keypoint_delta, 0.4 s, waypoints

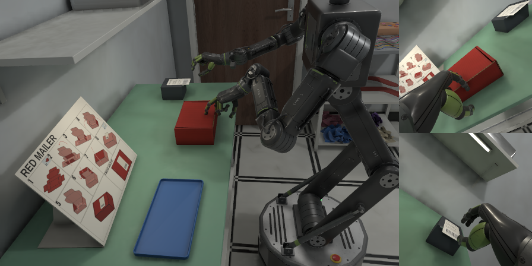R -58 565 1491, -73 68 8, -68 -73 8, 29, tips 15 25 125, 24 69 125, 6 69 126, -10 40 66, -22 39 59. L 52 624 1131, -16 99 1, 98 16 -13, 60, tips 14 -19 125, 23 -68 125, 9 -121 123, -10 -40 66, -21 -39 60. Base. Camera 1517, -4 53 85, 100 8 0

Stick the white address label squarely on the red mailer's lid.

R500556501466471504480459503i501501500m500500500r500500500l500500500 L499462496500499501509504500t500500500i500500500m497499500r500500500l500500500 B500500500
